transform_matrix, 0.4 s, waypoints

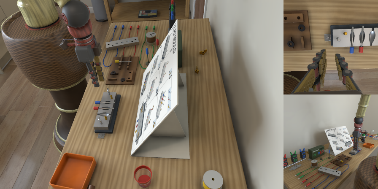R 413 -311 93, -1 0 -100, 12 -99 0, 22. Camera 788 -915 672, -22 67 -71, 97 21 -10
matrix: 0.993 0.120 -0.006 0.413 0.120 -0.993 -0.002 -0.311 -0.006 0.001 -1.000 0.093; gripper: 0.022

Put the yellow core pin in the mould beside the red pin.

matrix: 0.994 0.111 -0.010 0.409 0.111 -0.994 0.005 -0.153 -0.010 -0.007 -1.000 0.093
